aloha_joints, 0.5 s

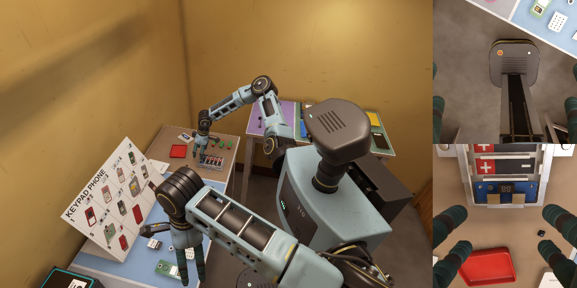R joints 22 116 -57 102 -73 46 106, 325 -587 71, 14 -7 -99, 43 90 0, 63, tips 19 -39 131, 19 40 131, -19 39 131, -19 -39 131. L joints 148 19 -123 83 -36 92 -42, 440 85 393, 0 0 -100, 0 -100 0, 112, tips 19 66 131, 19 -66 131, -19 -66 131, -19 66 131. Torso joints 734. Base. Camera 432 364 965, -15 -73 -66, -98 20 0
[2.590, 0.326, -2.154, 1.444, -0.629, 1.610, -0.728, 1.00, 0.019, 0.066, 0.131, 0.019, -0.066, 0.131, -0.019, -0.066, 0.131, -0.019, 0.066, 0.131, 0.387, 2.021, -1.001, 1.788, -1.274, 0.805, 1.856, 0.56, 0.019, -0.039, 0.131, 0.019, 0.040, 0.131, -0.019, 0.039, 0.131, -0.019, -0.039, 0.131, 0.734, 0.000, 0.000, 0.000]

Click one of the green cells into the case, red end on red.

[2.589, 0.325, -2.154, 1.442, -0.629, 1.610, -0.729, 1.00, 0.019, 0.066, 0.131, 0.019, -0.066, 0.131, -0.019, -0.066, 0.131, -0.019, 0.066, 0.131, 0.526, 1.945, -1.086, 1.509, -1.108, 1.017, 0.872, 0.39, 0.019, -0.030, 0.131, 0.019, 0.030, 0.131, -0.019, 0.030, 0.131, -0.019, -0.030, 0.131, 0.734, 0.000, 0.000, 0.000]
